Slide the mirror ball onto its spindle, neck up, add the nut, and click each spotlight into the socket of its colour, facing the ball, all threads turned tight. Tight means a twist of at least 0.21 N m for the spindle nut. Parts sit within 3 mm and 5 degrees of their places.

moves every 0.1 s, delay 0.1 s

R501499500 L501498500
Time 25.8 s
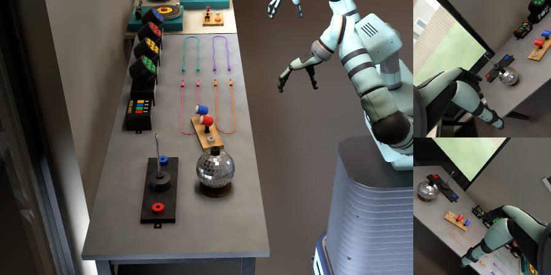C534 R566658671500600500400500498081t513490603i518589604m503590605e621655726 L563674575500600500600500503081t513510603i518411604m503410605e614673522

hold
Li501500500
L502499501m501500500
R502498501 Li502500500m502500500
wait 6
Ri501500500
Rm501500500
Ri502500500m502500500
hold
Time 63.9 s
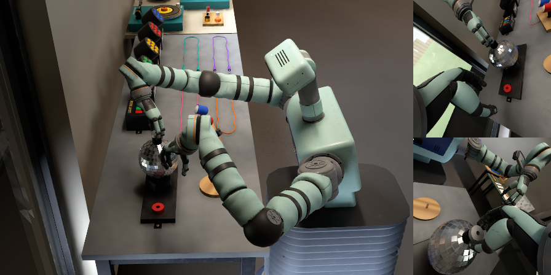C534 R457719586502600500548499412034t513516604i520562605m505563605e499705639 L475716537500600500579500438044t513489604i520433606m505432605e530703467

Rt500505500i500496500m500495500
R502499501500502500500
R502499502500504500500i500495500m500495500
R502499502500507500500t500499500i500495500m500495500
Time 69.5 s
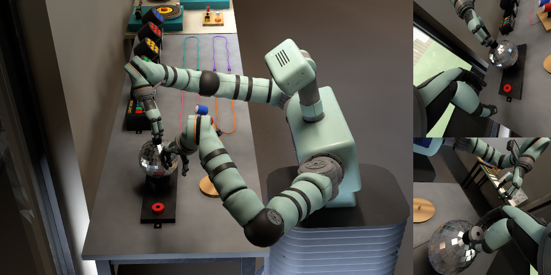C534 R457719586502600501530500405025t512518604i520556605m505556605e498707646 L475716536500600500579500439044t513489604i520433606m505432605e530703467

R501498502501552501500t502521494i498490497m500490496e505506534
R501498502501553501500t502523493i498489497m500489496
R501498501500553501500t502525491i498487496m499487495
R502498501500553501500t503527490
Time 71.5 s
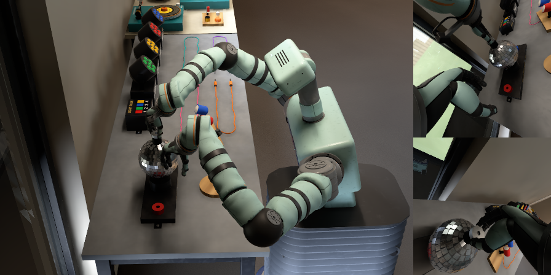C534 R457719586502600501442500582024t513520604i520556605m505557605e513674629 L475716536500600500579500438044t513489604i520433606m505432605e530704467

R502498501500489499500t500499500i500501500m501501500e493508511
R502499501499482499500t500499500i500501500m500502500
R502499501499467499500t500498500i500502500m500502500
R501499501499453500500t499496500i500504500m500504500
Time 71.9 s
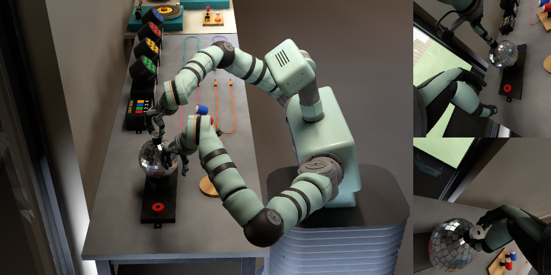C534 R457719586503600501425502566028t513518604i520559605m506559605e511675635 L475716536500600500579500438044t513489604i520433606m505432605e530704467

R501499502498448500500t499497500i499504500m500504500
R501498502498447499500
R501498501498447499500i500501500m500501500
R501499501498447500500t500501500i500499500
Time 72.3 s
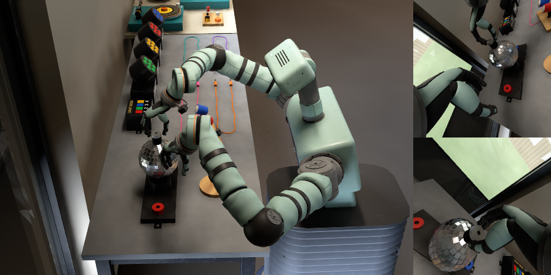C534 R457719586503600501400503493035t513516604i520563605m506563605e505688655 L475716537500600500579500439044t513489604i520433606m505432605e530704467

R500500501499447500500m500499500e492544517
R500500501499447499500
R501500501499447499500
R501499500498447499500
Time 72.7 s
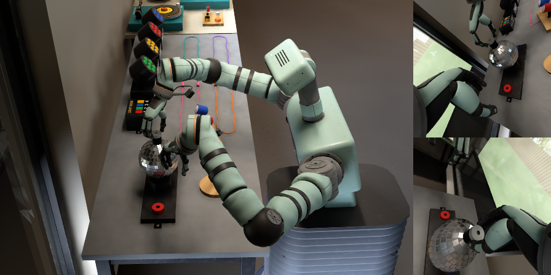C534 R457719587502600501436502423033t513516604i520562605m506563605e502705663 L475716537500600500579500439044t513489604i520433606m505432605e530704467

R501499500498447499500
R502499500499446500500
R502499500499446501500
R502499499499450500500
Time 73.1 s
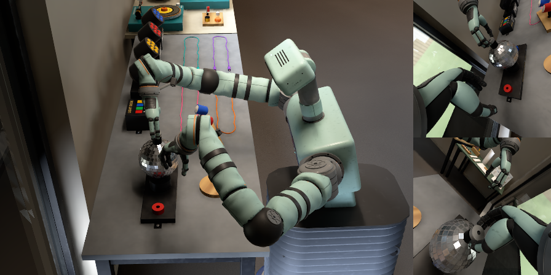C534 R457719587503600501512500401033t513516604i520562605m506562605e499710653 L475716537500600500579500439044t513489604i520433606m505432605e530704467

R502498499499469500500
R502498500500490501500
hold
hold
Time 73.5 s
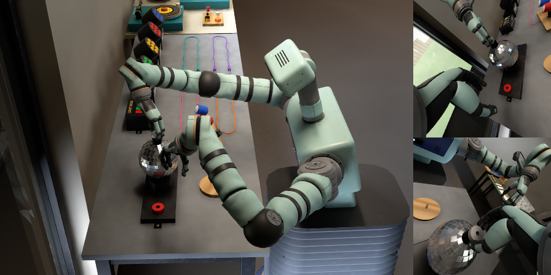C534 R457719586503600500548499412033t513516604i520562605m506562605e499705639 L475716536500600500579500439044t513489604i520433606m505432605e530704467

hold
hold
hold
hold
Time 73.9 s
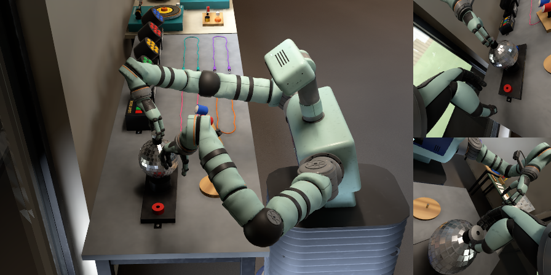C534 R457719586502600500548499412033t513516604i520562605m506562605e499704639 L475716536500600500579500438044t513489604i520433606m505432605e530704467

hold
R502499501500501500500t500502500i500497500m500497500
R502499501500502500500t500504500i500495500m500495500
R502499502500504500500t500504500i500495500m500495500
R502499502500507500500t500499500i500495500m500494500
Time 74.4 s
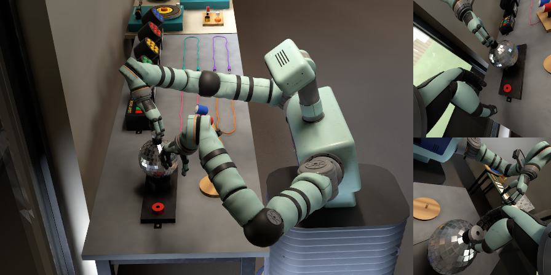C534 R457719586503600501546499411030t513517604i520560605m506560605e499705639 L475716536500600500579500439044t513489604i520433606m505432605e530704467

R502499501500512501500i500499500m500494500
R502499502501518501500t501510498i500495499m499495498
R501499503501532500500t502522494i499490497m499491496
R501499503501546500500t503531489i498486495m499487493
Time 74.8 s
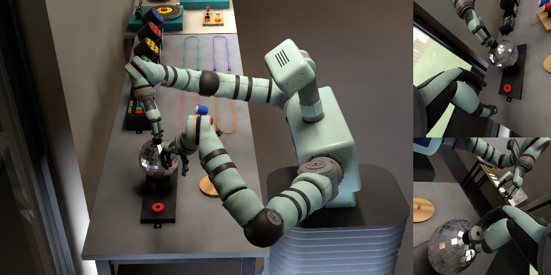C534 R457719586502600501534500406028t512517604i520557606m506556606e498707646 L475716536500600500579500439044t513489604i520433606m505432605e530704467

R502498502500552500500t504528490i498486495e505506535
R502498501500553501500t504528490i498484495m500487494
R502498501501553501500t505527490
R502498501501553501500
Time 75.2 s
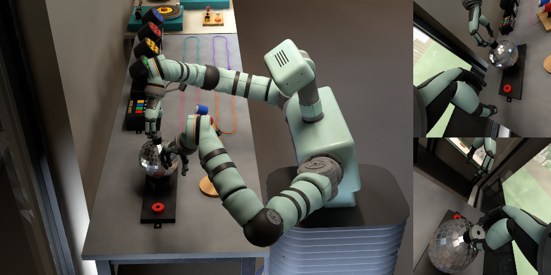C534 R456719586502600501457502410022t511521604i521556605m505555605e500709661 L475716537500600500579500438044t513489604i520433606m505432605e530704467

R503498501500554500500t506527490
R503498500500554500500
R502498500501553501500
R503498500502553501500t508528490
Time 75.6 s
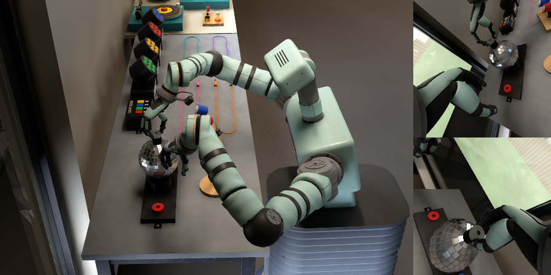C534 R457719587503600500405503469022t510521604i521555605m506555605e504695661 L474716537500600500579500439044t513489604i520433606m505432605e530704467

R503498500502554500500
R502498499502554500500
R502498499502553501500
R502498500502550501500
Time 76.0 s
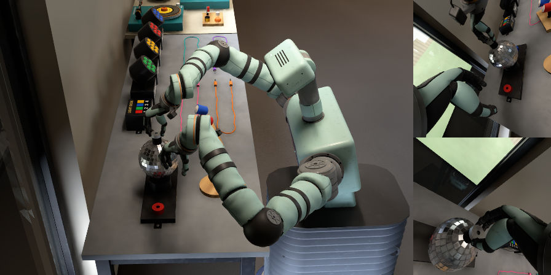C534 R457719587503600500412503547022t510521604i522556605m506555605e508679644 L475716537500600500579500438044t513489604i520433606m505432605e529704467

R501497499501531501500
R501497499501511501500t508528489i496484494m499487495
hold
hold
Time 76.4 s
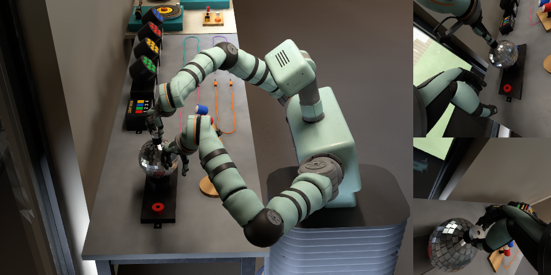C534 R457719587502600501443501582022t510522604i521556605m506556605e513674629 L475716536500600500579500438044t513489604i520433606m505432605e529704467

R501497500500497500500t506521493i498487496m499490496
R501497500500493500500t501508499i500495499m500497499e495505507
R501498500500488500500t499500500i501500500m500501500
R501498500499482500500t499499500i500501500m501502500
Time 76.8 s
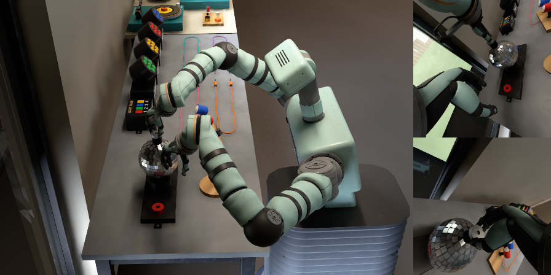C534 R457719587502600501439501579023t512521604i521557606m505555605e512674630 L475716536500600500579500438044t513489604i520433606m505432605e529704467

R501499500499467499500t499498500i500502500m501502500
R501499500499453499500i500502500m501502500
R501498501498448500500t500495499i500504499m500504499e483537550
R501498501498447500500t501497500i499504499
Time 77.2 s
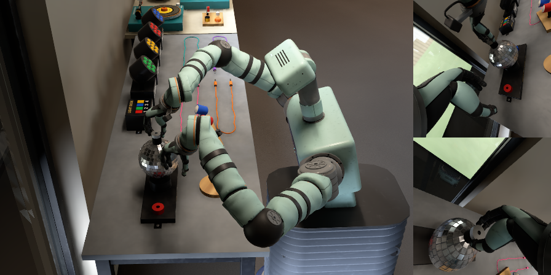C534 R457719586503600501409502542029t511519604i521560606m506560606e508679645 L475716536500600500579500439044t513489604i520433606m505432605e530704467

R501498501498447500500i499502500
R501499501499447499500m500501500
R501499502499447499500
R500499501498447499500
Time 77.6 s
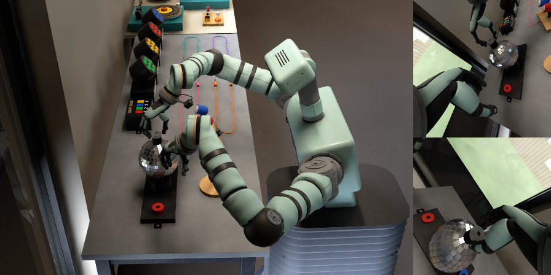C534 R457719586502600501407503463035t512516604i520563605m505563605e503697661 L475716536500600500579500439044t513489604i520433606m505432605e530704467

R500500501498447499500
R501500500499447500500
R501499500499447500500
R502499500499446500500
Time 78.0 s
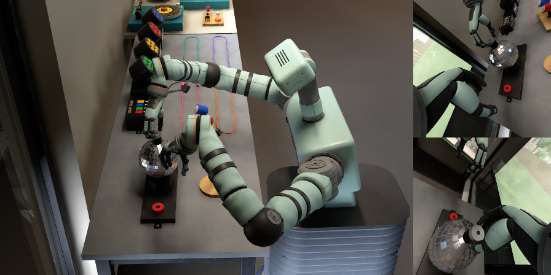C534 R457719586502600501462502408034t512516604i520563606m506563605e500709660 L475716537500600500579500439044t513489604i520433606m505432605e530704467

R502499500499446500500
R502499500499450500500
R502499500499469500500
R502498500500490501500
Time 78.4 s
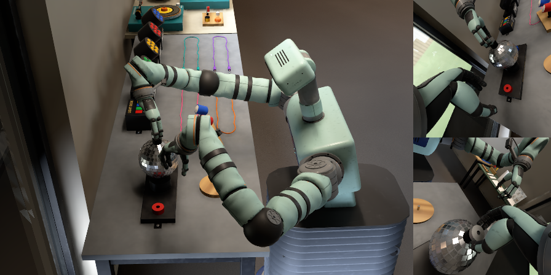C534 R457719586503600500540499408034t512516604i520563606m506563605e498706643 L475716536500600500579500439044t513489604i520433606m505432605e530703467

hold
hold
R502499502
hold
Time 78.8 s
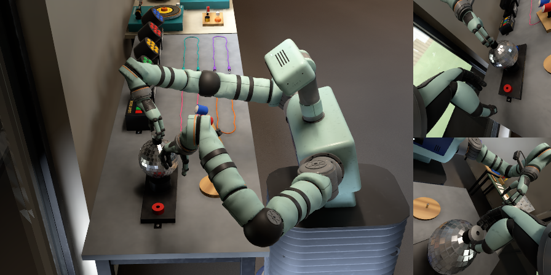C534 R457719586502600500548499412034t512516604i520563606m506563605e499704639 L475716537500600500579500438044t513489604i520433606m505432605e530703467

Rt501505500i500494500m500496500
R502499501500501500500
R502499502500503500500t501505500i500494500m500496500
R502499502500506500500t500499500i500498500m500496500
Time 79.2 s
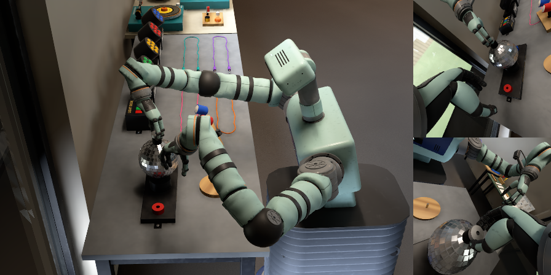C534 R457719586502600500547499412029t512518604i520559606m506560605e499705639 L475716536500600500579500439044t513489604i520433606m505432605e530704467

R502499501500509500500m500496500
R502499501500514500500m500495500
R502499502501525500500t501506499i499495499m500498499
R501498503501540500500t502517497i499491498m499495498
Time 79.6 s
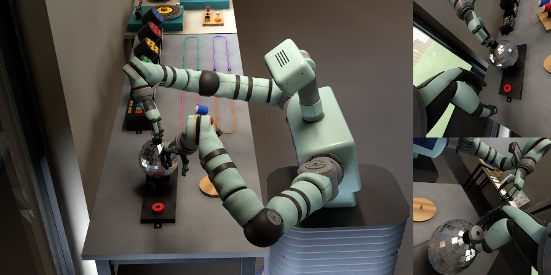C534 R457719586502600501534500406028t512517605i520558606m506556605e498707644 L475716536500600500579500439044t513489604i520433606m505432605e530704467

R501498503501550501500t503526492i498487496m499490496e504509537
R502498502501553501500t504529490i498485495m499487495
R502498501500553500500i498484495
R502498501500553501500t505528490i497482494m500486495
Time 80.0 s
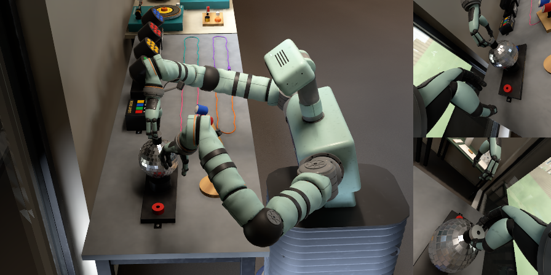C534 R457719586502600502466502406022t511521604i520556606m505555605e500709660 L475716537500600500579500438044t513489604i520433606m505432605e530704467

R502498500501553501500m500487494
R502498500501553500500t505528489
R503498500501554500500
R503498500502554501500
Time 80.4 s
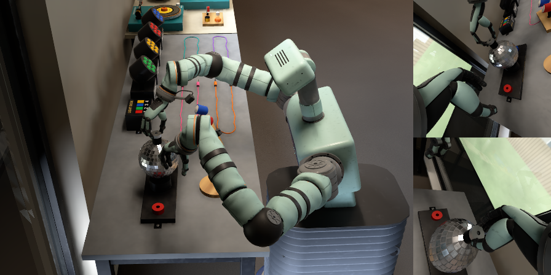C534 R457719587503600501409503459022t511521604i519556606m505555605e503697662 L475716537500600500579500438044t513489604i520433606m505432605e530704467

R502498500502553501500
R502498500502553501500
R502498500502554500500
R502498500502554500500
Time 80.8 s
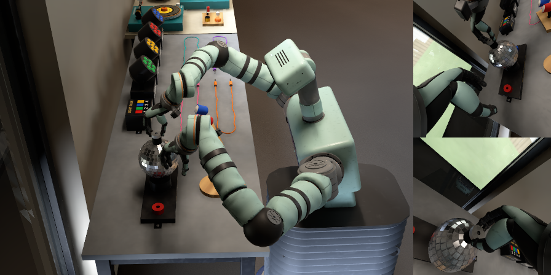C534 R457720587503600500404503528022t510521604i519556606m505555605e508680647 L475716537500600500579500438044t513489604i520433606m505432605e530704467

R502498500501542501500
R502497500501520501500
hold
Rt507528490
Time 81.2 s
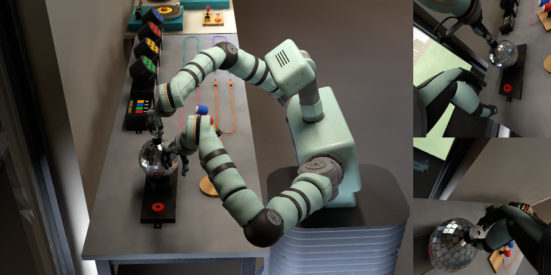C534 R457720587503600500443501582022t510521604i519556606m505555605e513674629 L475716536500600500579500438044t513489604i520433606m505432605e529704467

Rt507525491i498484494m500488495
Rt506520494i499486496m500491497
Rt504516496i499489497m500493498
R501498500500497500500t501506499i499496499m500497499
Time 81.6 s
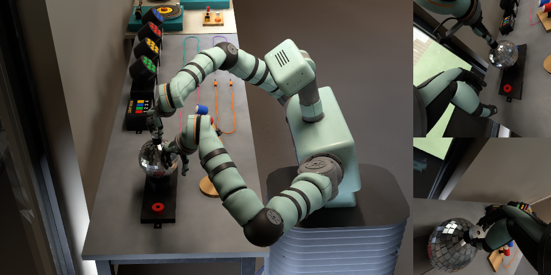C534 R457720587503600501443501582022t512521604i520556606m505555605e513674628 L475716537500600500579500438044t513489604i520433606m505432605e530704467

R501498500500493500500t499500500i499500500m500500499e495506508
R501498500499488500500t499499500i499501500m500501500
R501499500499482500500t499498500i500501500m500502500
R502499501499468500500t500498500i500502500m500502500
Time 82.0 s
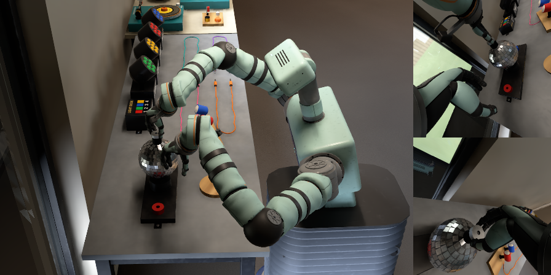C534 R457719587502600501435501576026t511519605i520558606m505557605e512675632 L475716536500600500579500438044t513489604i520433606m505432605e530704467

R502499501499454499500t500495499i500505499m500505499
R501498501499447499500t501497500m500505499
R500498501498447500500e484543545
R501498502498447500500i500501500m501501501
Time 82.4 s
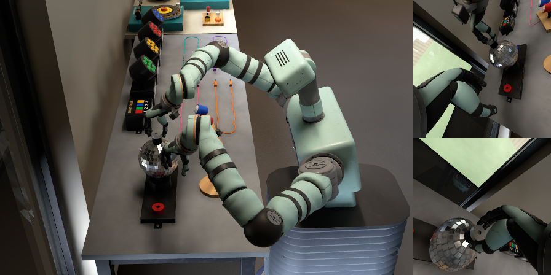C534 R457719586503600501403503523034t511516604i520562605m505562605e506683650 L475716536500600500579500439044t513489604i520433606m505432605e530704467

R501499502498447499500t501501500i500499500
R501499501498447499500
R501499501499447499500m500499500
R500499501499447500500
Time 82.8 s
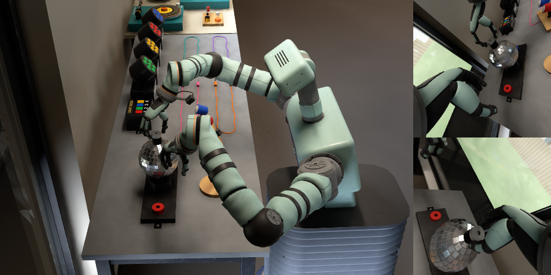C534 R457719586503600501416503446035t512516604i520563605m506563605e503700663 L475716536500600500579500439044t513489604i520433606m505432605e529704467

R500500500498447500500
R501500500498446499500
R502499500499446499500
R502499500499447500500
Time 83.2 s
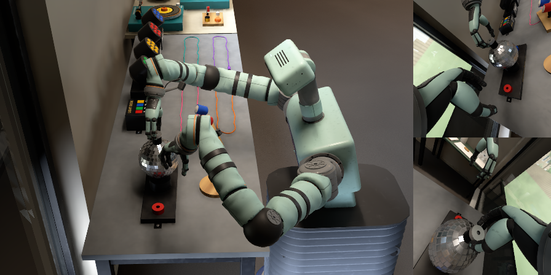C534 R457719587503600501482501402034t512516604i520563605m506563605e499710658 L475716537500600500579500439044t513489604i520433606m505432605e529704467

R502499500499450501500
R502499500499469501500
R502498500500490501500
hold
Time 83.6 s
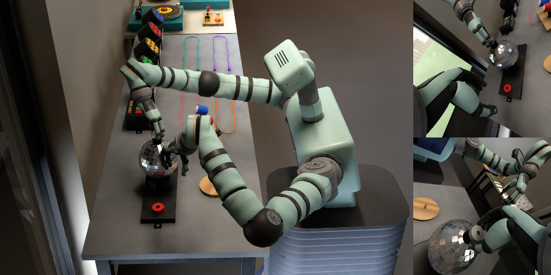C534 R457720586503600500547498412034t512516604i520562605m506563605e499705640 L475716536500600500579500439044t513489604i520433606m505432605e529704467

hold
hold
hold
R502499501501501500500t500505500i500495500m500495500
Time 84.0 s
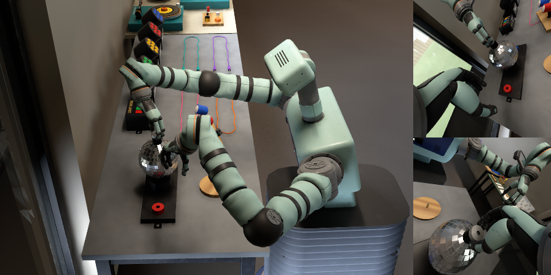C534 R457719586502600500548499412034t512516604i520562605m506563605e499705639 L475716537500600500579500438044t513489604i520433606m505432605e529704467

R502499501501502500500
R502499502500504500500t500501500m500495500
R502499501499507500500t500499500i500495500m500495500
R502499501500512500500i501500500m500495500
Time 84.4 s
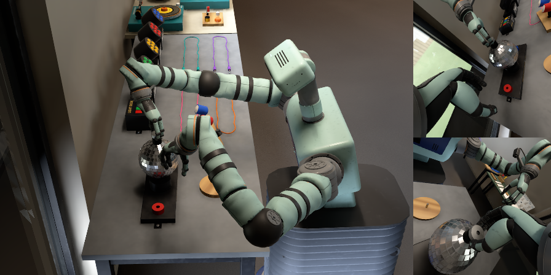C534 R457719586502600501545500411028t512518605i520559605m506558605e499705640 L475716536500600500579500439044t513489604i520433606m505432605e529704467

R502499502501518500500i500501500m500495500
R501499502501532501500t501507499i500497499m500497499
R501499502501546501500t502519496i499491498m499492496
R501498503500552500500t503528491i498486496m499487493e506505536
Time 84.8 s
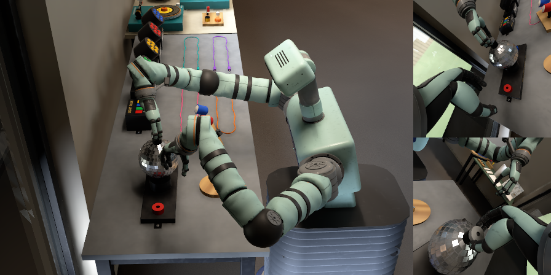C534 R457720586502600502515501401028t512517604i520558605m506556606e498708650 L475716536500600500579500439044t513489604i520433606m505432605e530704467

R502498502500553500500t504528490i498486496m499486494
R503498501501554501500t505528490i498484495m500485494
R503497501501554501500
R503498500501553501500
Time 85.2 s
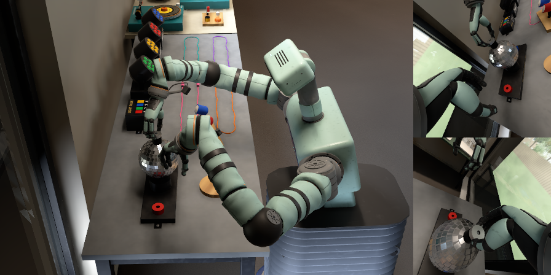C534 R456720586503600502440503420022t510521604i520556605m505555605e501705663 L474716537500600500579500438044t513489604i520433606m505432605e530704467

R503498500501553501500
R503498500501553501500
R503498500501553500500
R503498499501554500500t508527490m498485493
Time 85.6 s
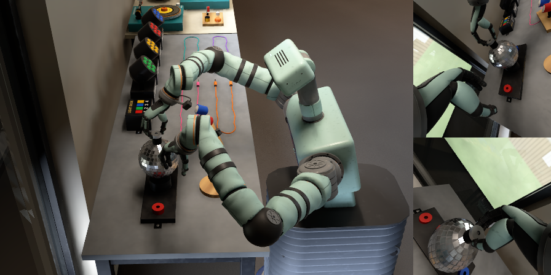C534 R456720587503600501401503488022t509521604i521555605m507555605e505690658 L474716537500600500579500438044t513489604i520433606m505432605e530704467

R503498499502554501500
R503498499502553501500
R502498499502550501500
R502497499501531501500
